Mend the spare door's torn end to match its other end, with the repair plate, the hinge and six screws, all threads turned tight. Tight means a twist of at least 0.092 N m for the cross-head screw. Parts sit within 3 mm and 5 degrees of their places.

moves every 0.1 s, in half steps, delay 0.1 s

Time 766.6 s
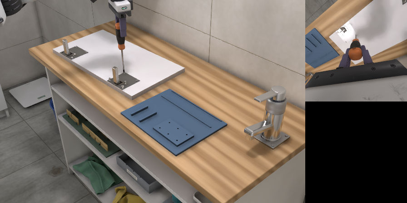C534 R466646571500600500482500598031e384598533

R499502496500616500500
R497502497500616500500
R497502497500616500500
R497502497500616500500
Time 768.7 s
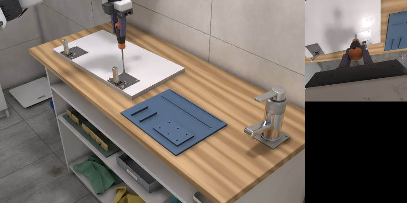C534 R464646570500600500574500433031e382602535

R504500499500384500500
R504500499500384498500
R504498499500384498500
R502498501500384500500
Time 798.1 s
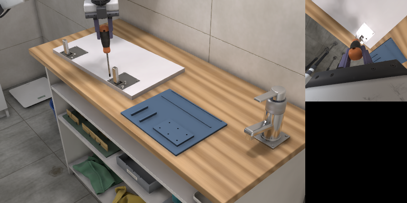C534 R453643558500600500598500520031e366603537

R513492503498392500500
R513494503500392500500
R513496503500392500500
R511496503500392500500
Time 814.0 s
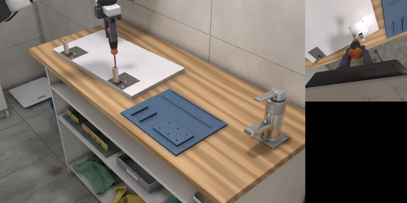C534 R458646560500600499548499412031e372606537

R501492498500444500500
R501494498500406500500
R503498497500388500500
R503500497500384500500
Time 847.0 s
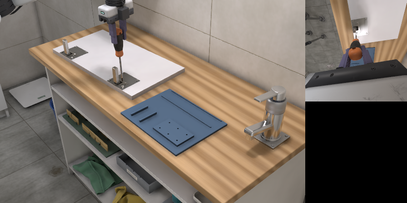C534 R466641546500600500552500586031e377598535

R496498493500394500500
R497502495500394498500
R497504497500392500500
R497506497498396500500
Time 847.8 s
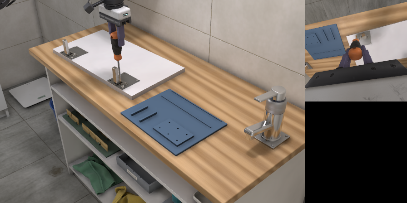C534 R465643544500600500429501570031e375593533

hold
hold
R501502504500466500500
R504502507500430500500
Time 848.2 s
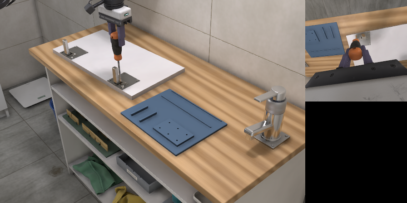C534 R465643545500600500422500563031e375593533

R504502507500416500500
R503502505500422500500
R501504506500452500500
R502506501
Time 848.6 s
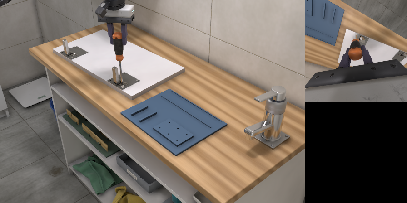C534 R466644546500600500401500516031e376590532

R500508500500498500500
R500510500500502500500
R500506500500516500500
R500502500500532500500
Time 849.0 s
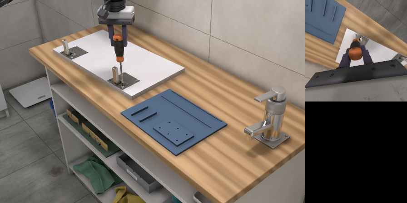C534 R466645546500600500402500519031e376591533

R502502500500540500500
R502502500500546500500
R501502498500570500500
R501502498500598500500
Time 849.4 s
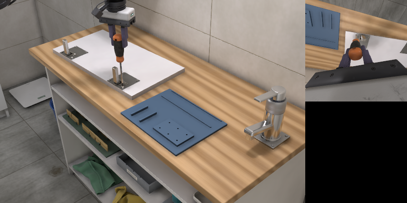C534 R466646546500600500417500555031e377593533

R501502496500610500500
R501502496500612500500
R499502496500614500500
R499502496500614500500
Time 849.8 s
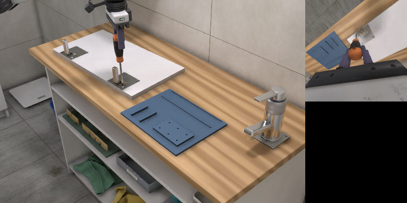C534 R466646545500600500485500599031e377597534

R497502497500614500500
R497502497500614500500
R498502499500614500500
R496502499500612500500
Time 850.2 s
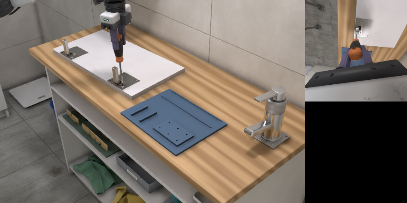C534 R466646544501600500565500576031e376600535

R496502499500612500500
R496502499500614500500
R496502501500614502500
R496502501500614502500
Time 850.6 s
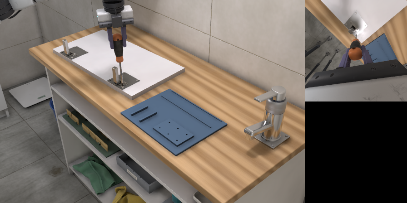C534 R465646544501600499600499502031e376603536

R497502503500614500500
R497502503500614500500
R499502502502614500500
R499502502502606500500
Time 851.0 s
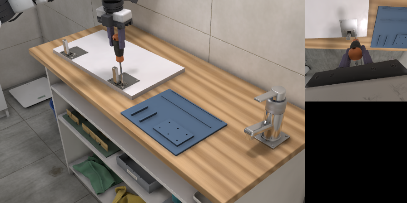C534 R464646545501600499575499434031e376605537

R500502502500566500500
R500502502500524500500
hold
hold
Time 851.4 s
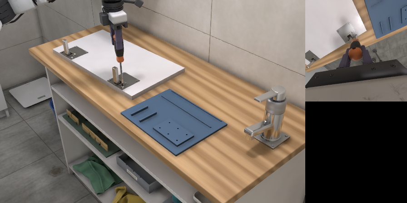C534 R464646545500600499543499410031e376607537

R500496500500494500500
R500492500500482500500
R501492498500444500500
R501496496500404500500
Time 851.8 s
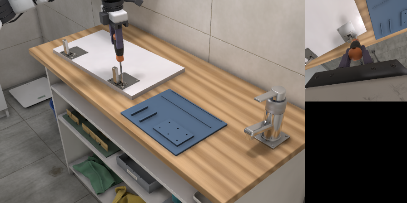C534 R464645545501600500560499420031e376606537

R503498495500386500500
R503500497498384500500
R504498499498384500500
R504500499500384500500
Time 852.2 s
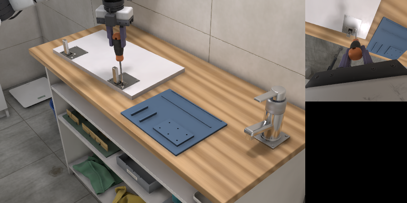C534 R465645544500600499600500493031e376603536

R504500499500384500500
R504498499500384500500
R504498501500384500500
R503500503500384500500
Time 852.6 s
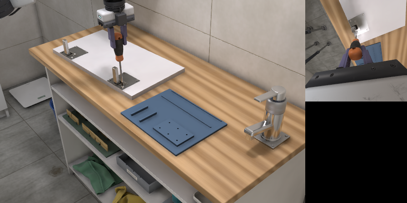C534 R466645544500600500570500571031e377599535

R503500503500384500500e501492498
R503500503500384500500
R501500504500384500500
R499498504500384500500
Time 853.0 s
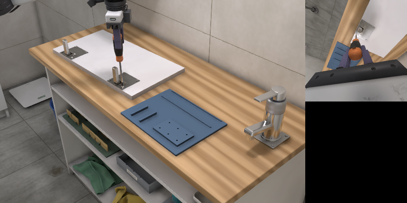C534 R466645545500600500491500600031e377597534

R499498504500384500500
R499500504500384500500
R499500504500384500500
R497498505500384500500
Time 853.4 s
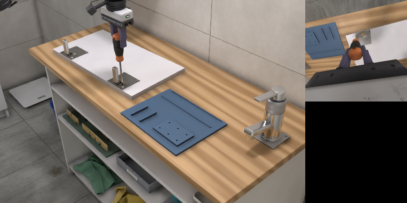C534 R466645546500600500418500558031e377593533

R497498503500384500500
R496498501500384500500e495490497
R496500501500382500500e494502501
R496502501500390500500
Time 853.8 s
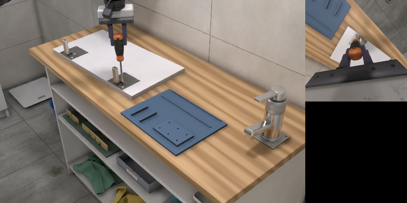C534 R465645546500600500403500474031e376590532

R498506499500432500500
R500508498500484500500
R502506500500546500500
R504502501500594500500
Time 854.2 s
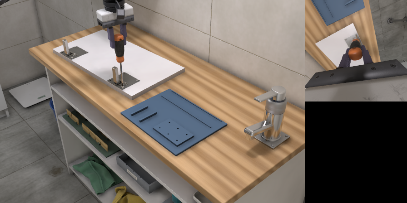C534 R465646546500600500408500460031e376591533

R504502499500616500500
R504502499500620500500
R503502497500618500500
R501502498500618500500
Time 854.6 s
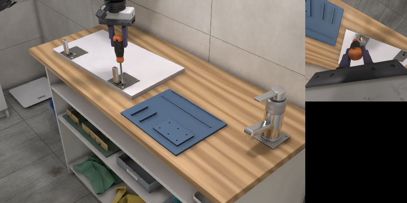C534 R466646546500600500406500534031e376594534

R501502496500620500500
R501502496500620500500
R499502496500618500500
R499502496500618500500
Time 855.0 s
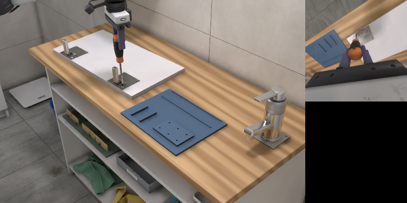C534 R466646545500600500478500598031e377599535

R497502497500620500500
R497502497500620500500
R498502499500618500500
R498502499500618500500
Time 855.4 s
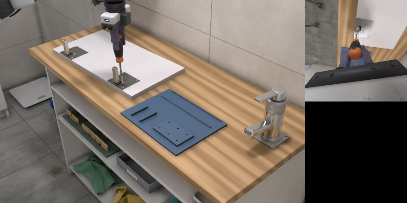C534 R466646544501600500562500578031e376602536

R496502499500620500500
R496502499500620500500
R496502501500620500500
R496502501500620500500
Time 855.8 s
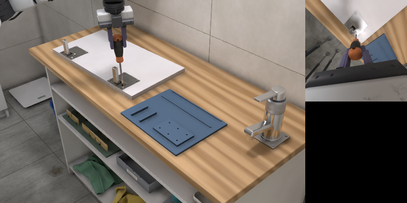C534 R465646544501600499600499501031e376605536

R497502503502618500500
R499502502502618500500
R499502504500620500500
R499502504500612500500
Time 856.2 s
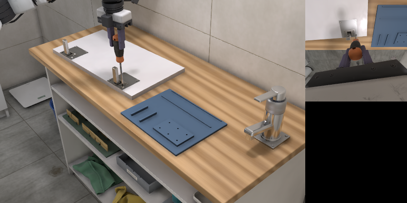C534 R464646545500600499564499423031e376607537

R500502502502570500500
hold
R500502500500504500500
hold
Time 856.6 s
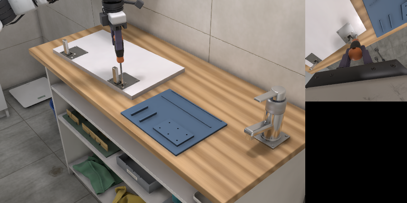C534 R464646545500600500537500407031e376608537

hold
R500496500500494500500
R500492500500480500500
R501492498500444500500
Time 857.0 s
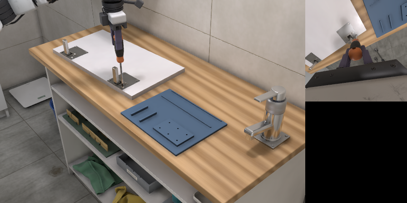C534 R464646545500600499542499409031e376607537

R501496498500406500500e497464495
R503498497500388500500
R501498498500384500500
R503500497498384500500
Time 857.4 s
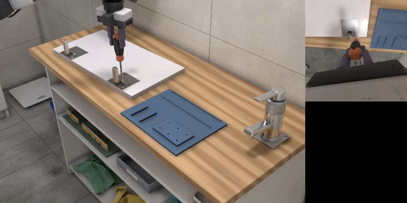C534 R465645544500600500594500465031e375601536

R503500497498384500500
R503500497500384500500
R504498499500384500500
R504498501500384500500
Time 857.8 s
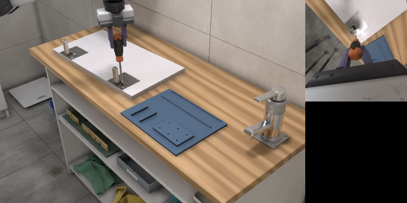C534 R465645544500600500587500549031e376598535

R503500503500384500500
R503500503500384500500
R503498503500382498500
R501498504500384500500
